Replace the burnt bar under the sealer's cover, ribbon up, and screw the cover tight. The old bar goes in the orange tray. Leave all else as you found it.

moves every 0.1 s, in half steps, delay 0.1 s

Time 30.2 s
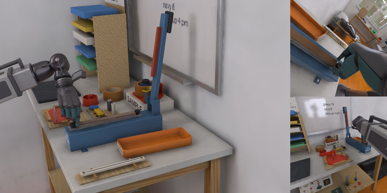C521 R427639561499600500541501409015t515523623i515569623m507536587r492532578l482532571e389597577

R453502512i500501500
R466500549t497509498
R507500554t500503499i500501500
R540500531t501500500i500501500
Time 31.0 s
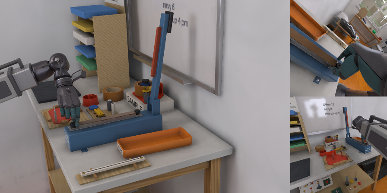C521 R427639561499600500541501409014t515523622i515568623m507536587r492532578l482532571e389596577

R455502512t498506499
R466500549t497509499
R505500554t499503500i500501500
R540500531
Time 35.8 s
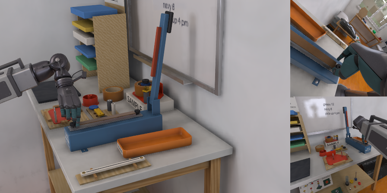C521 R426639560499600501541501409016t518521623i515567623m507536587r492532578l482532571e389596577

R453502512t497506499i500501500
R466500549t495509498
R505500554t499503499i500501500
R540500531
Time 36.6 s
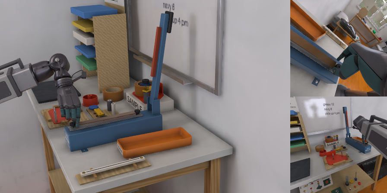C521 R426639560499600500541501409015t518521623i516567622m507536587r492532578l482532571e389596577

R453500512t497505499i500502500
R466500549t495508499
R505500554t499503500
R540502531
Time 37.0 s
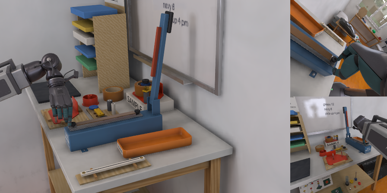C521 R420639565500600500540500408014t514527622i514575623m507536587r492532578l482532571e384597582

R551502492
R537502459t501499500i502489500
R498500450i501493499
R464500466i500499500
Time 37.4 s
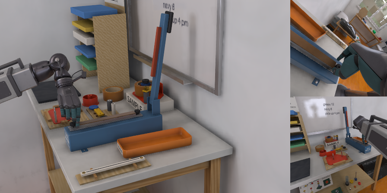C521 R426639560499600500541501409016t518521623i516567623m507536587r492532578l482532571e389596577

R461500495t496505499
R476500517t495509498
R491500521t498504499
Rt500501500i500501500
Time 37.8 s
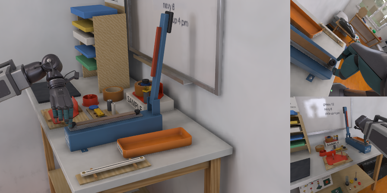C521 R420639561500600500541500409011t514527622i515568623m507536587r492532578l482532571e383597578

hold
Rt501499500
R499500504
R492500517
R492500531
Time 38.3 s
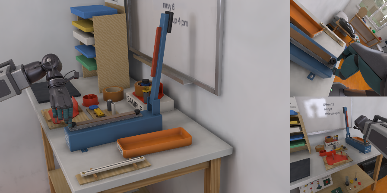C521 R419639562500600500541500409012t515526622i515569623m507536587r492532578l482532571e383597579

R516500534
R545502523i500499500
R553502491
R537502459i502489499
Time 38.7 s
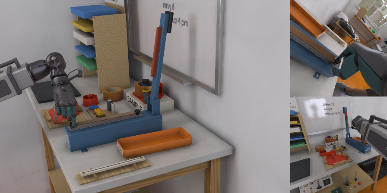C521 R426639564499600500540500409013t515526622i515571623m507536587r492532578l482532571e389596582

R496500450i501493499
R462500468i500499500
R453500512t496505499
R466500549t495508499i499502500
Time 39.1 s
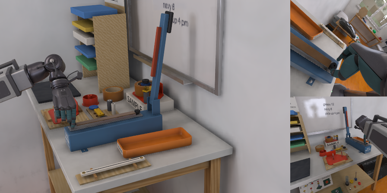C521 R421639560500600500541500409013t516524622i515568623m507536587r492532578l482532571e384597577

R505500554t499503500i500501500
R542500531t500501500
R553502491
R537504459i501491500
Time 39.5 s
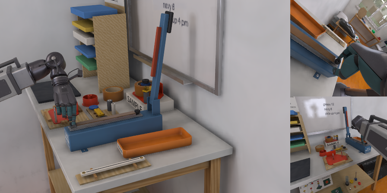C521 R426639564499600500540500409012t515527622i515570623m507536587r492532578l482532571e389596582

R496502450t500499500
R464500466i500499500
R461500495i500501500
R478500517t495509499
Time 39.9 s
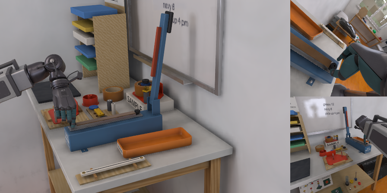C521 R421639559500600500541500409013t515524622i515568623m507536587r492532578l482532571e385597576

R505502528t499504499
R523502521t500501500
R522502511
hold
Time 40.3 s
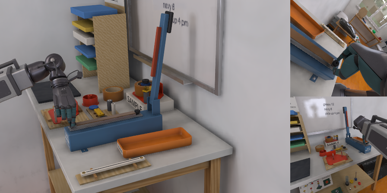C521 R424639562500600500541500409011t515527622i515569623m507536587r492532578l482532571e387597580

R502500502
hold
Rt500502500i500496500
Rt501505500i501493499
hold
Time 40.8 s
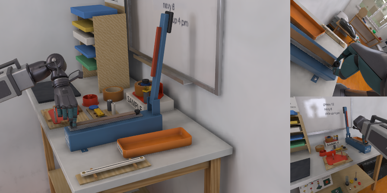C521 R424639562500600500541500409006t515529622i515565623m507536587r492532578l482532571e387597580

Rt500504500i500501500
Rt500504500i500503500
Rt500501499i500501500
Rt500505498i500495499m500499498r500499498l501500499
Rt501510496i501490498m500498496r500499496l501499496
Rt501511496i501490498m500498496l502499496
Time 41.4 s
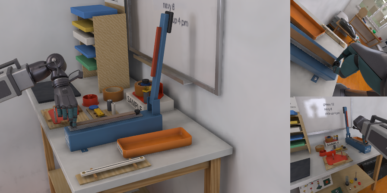C521 R424639562500600500541500409002t515533621i515565622m507535584r492531576l482531568e387597580

Rm500498496r500499496l502499496
Rt501510497m500498496r500499496l502499496
Rm500498496r500499496l501499496
Rm500499496r500499496l501499496
